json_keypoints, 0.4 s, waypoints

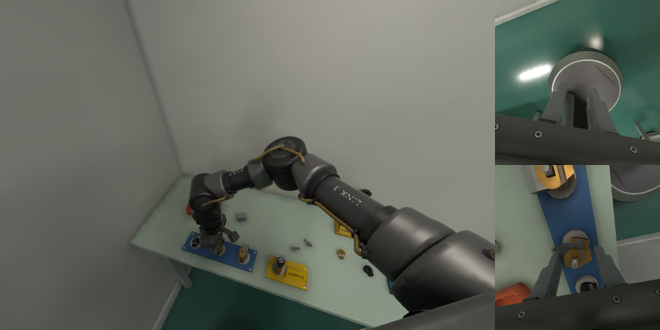R 463 27 74, 0 -1 -100, -88 48 0, 46. L 190 260 18, 0 0 -100, 50 -87 0, 30. Base. Camera 132 -17 749, 73 -15 -67, -21 -98 0
{"right": {"points": [463.2, 28.6, 194.0, 492.0, 11.0, 74.2, 433.8, 42.8, 73.9]}, "left": {"points": [189.8, 259.8, 138.4, 202.3, 238.3, 18.4, 177.3, 281.4, 18.4]}, "base": [0.0, 0.0, 0.000]}

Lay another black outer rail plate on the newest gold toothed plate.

{"right": {"points": [463.3, 29.2, 200.8, 493.7, 10.3, 80.9, 432.3, 44.5, 80.6]}, "left": {"points": [189.8, 259.5, 138.5, 202.3, 238.1, 18.5, 177.3, 281.2, 18.5]}}
